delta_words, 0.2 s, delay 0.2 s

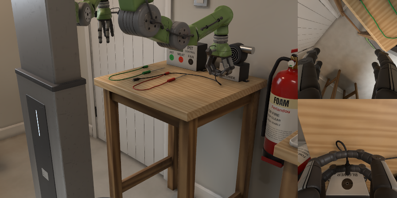R 300 418 1370, 2 100 2, -71 0 71, 0, tips 18 -6 129, 18 5 129, -18 11 128, -18 -10 128. L -218 300 1678, 4 100 3, -5 4 -100, 126, tips 18 74 147, 18 -74 147, -18 -74 147, -18 74 147. Base. Camera 454, 0 36 93, 100 1 0

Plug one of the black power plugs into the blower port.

R right 6 down 3 away 6 cw 2t501522480i500468467m500467472r500533472 L right 0 B500500500
